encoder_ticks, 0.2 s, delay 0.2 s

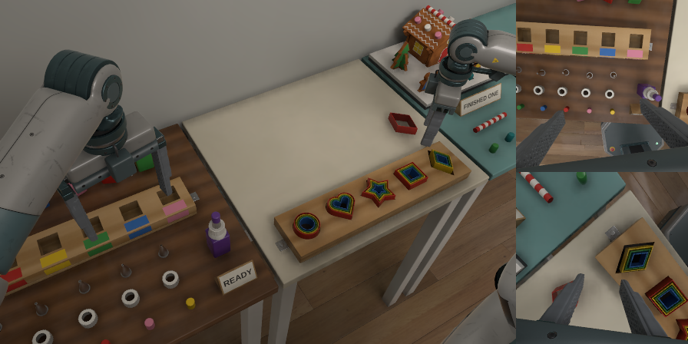R joints 104 84 -99 113 -86 95 -1, 458 -527 69, -1 0 -100, -50 87 1, 61. L joints 115 36 -93 95 111 -100 60, 594 194 253, 0 0 -100, 0 -100 0, 128. Torso joints 572. Base. Camera 147 314 865, 47 -42 -78, -65 -76 2
3236,3002,924,3333,1067,3124,2039,61,3359,2460,995,3129,3316,906,2734,128,572,0,0,2048

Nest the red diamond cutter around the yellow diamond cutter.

3242,2908,867,3152,1067,3071,1848,61,3360,2460,996,3128,3318,904,2734,128,570,0,0,2048
